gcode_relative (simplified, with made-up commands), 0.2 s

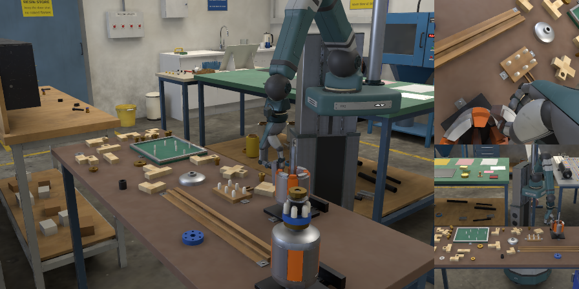R 379 -294 141, 46 39 -80, -61 -51 -60, 11, tips 16 48 121, 22 73 99, 5 75 104. Base. Camera 1526 -570 569, -95 7 -29, 8 100 -2

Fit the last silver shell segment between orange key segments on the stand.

G91 G1 X2.5 Y2.0 Z-0.6 A0.0 B0.0 C-3.0 S0.0
